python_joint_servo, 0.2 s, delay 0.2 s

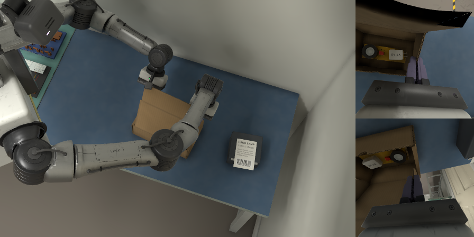R joints 73 18 -96 55 -97 95 1, 591 -190 161, -31 -24 -92, 63 -78 -1, 2. L joints 57 15 -77 75 98 -82 -90, 462 -21 159, -50 -39 -77, -61 79 0, 2. Torso joints 479. Base. Camera 185 -723 1780, 20 33 -92, 90 -43 4
right.servo_j([1.273, 0.313, -1.677, 0.968, -1.685, 1.658, 0.011])
right.gripper.move(0.002)
left.servo_j([0.992, 0.267, -1.350, 1.304, 1.715, -1.438, -1.566])
left.gripper.move(0.002)
torso.move(0.479)
base.move(0.000, 0.000, 0.000)

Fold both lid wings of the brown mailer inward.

right.servo_j([1.268, 0.263, -1.692, 0.882, -1.683, 1.687, -0.023])
right.gripper.move(0.004)
left.servo_j([0.980, 0.262, -1.337, 1.264, 1.741, -1.448, -1.611])
left.gripper.move(0.020)
